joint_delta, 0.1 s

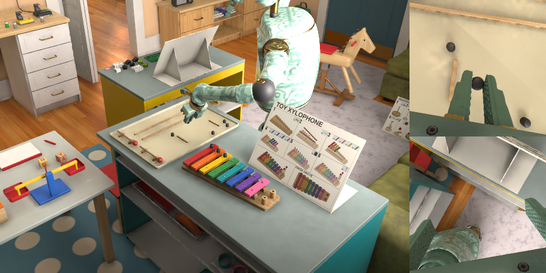R joints 57 127 -19 138 -84 85 -174, 327 -363 382, 41 -2 -91, -2 -100 1, 110. L joints 98 83 -107 114 -103 52 -34, 475 370 104, 35 -37 -86, -73 -68 -1, 15. Torso joints 287. Base. Camera 258 2058 1127, 7 -83 -55, -100 -8 0

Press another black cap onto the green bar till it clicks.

R502501499500500500500500 L488596512524525519419486 B500500500
